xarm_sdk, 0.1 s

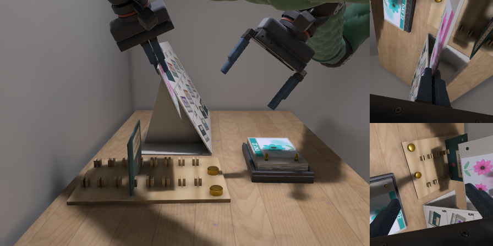R 646 -13 991, 59 7 -80, 80 8 60, 110. L 827 -54 1026, -30 -43 -85, 92 11 -38, 2. Base. Camera 732 635 1092, 6 -96 -26, -100 -6 -1
right.set_servo_cartesian([646.1, -13.5, 991.3, 143.4, -0.4, 96.4])
right.set_gripper_position(848)
left.set_servo_cartesian([827.1, -54.3, 1025.6, -155.6, 21.3, 106.3])
left.set_gripper_position(16)
base.move(0.0, 0.0, 0.0)

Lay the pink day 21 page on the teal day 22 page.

right.set_servo_cartesian([659.3, -7.5, 1013.0, 135.8, 0.0, 97.4])
left.set_servo_cartesian([787.2, -61.7, 1025.3, -146.6, 19.5, 109.9])
left.set_gripper_position(0)
